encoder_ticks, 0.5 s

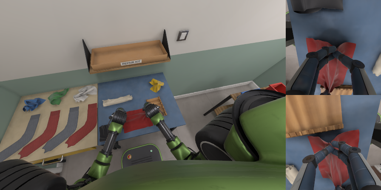R joints -20 -18 117 -15 -62 -156, 400 -132 845, 0 0 -100, -100 3 0, 0, tips 0 -8 145, 12 3 147, -12 1 147. L joints -30 -14 114 -23 -66 -144, 403 76 846, 0 0 -100, 100 4 0, 0, tips 0 7 144, 12 -1 146, -12 -2 147. Torso joints 678. Base. Camera 99 -16 1669, 51 -12 -85, -23 -97 0
1821,1844,3380,1873,1344,277,0,0,-8,145,12,3,147,-12,1,147,1701,1892,3343,1791,1292,406,0,0,7,144,12,-1,146,-12,-2,147,678,0,0,2048

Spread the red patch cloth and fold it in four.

1803,1844,3453,1854,1301,279,0,0,20,128,12,-20,134,-12,-21,133,1700,1889,3420,1783,1252,385,0,0,-18,129,12,17,135,-12,20,134,678,0,0,2048
